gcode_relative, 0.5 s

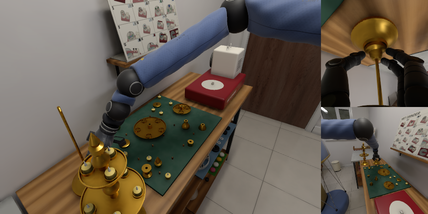R 881 18 840, 30 51 -80, -77 62 11, 48, tips 0 -36 176, 15 40 178, -15 29 176. Base. Camera 421 186 1373, 47 -67 -57, -84 -55 -5

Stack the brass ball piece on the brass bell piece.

G91 G1 X0.0 Y0.0 Z0.0 A0.0 B0.0 C0.0 S63.3
M100 (thumb) 0.0 -5.6 0.0
M100 (index) 0.0 1.1 0.0
M100 (middle) 0.0 11.7 2.2
